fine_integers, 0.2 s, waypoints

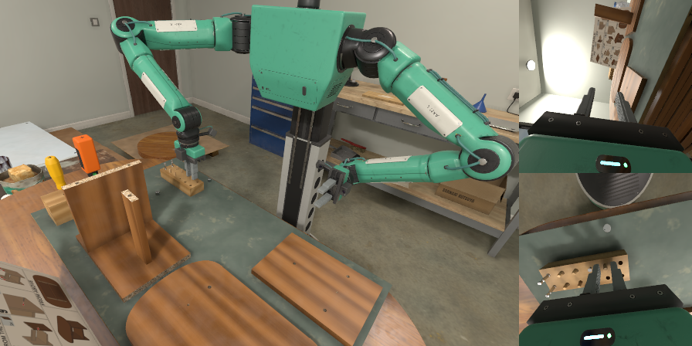R 431 -177 243, -1 0 -100, 8 100 0, 20. L 329 266 304, 100 -9 0, 0 -1 -100, 40. Base. Camera 970 473 772, -71 -47 -53, -59 81 6
43074,-17743,24295,-1307,-31296,17,2012,32929,26621,30429,-11709,12732,-12847,3989,0,0,0

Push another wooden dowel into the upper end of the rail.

43054,-17731,24234,-1314,-31296,9,184,32945,26626,30417,-11709,12733,-12846,3989,3,-8,-2
